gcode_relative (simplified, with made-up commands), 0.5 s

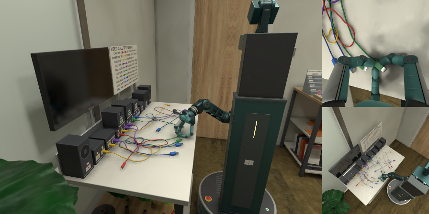R -198 400 6, -37 36 -86, 62 -60 -52, 14, tips 0 -9 135, 16 9 136, -16 9 136. Base. Camera -1121 275 535, 91 23 -35, 24 -97 -1

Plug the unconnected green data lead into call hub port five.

G91 G1 X1.1 Y0.9 Z19.8 A-0.1 B-0.1 C0.6 S0.0
M100 (thumb) 0.0 2.5 -1.8
M100 (index) -2.8 -1.2 -1.7
M100 (middle) 2.8 -1.6 -2.2
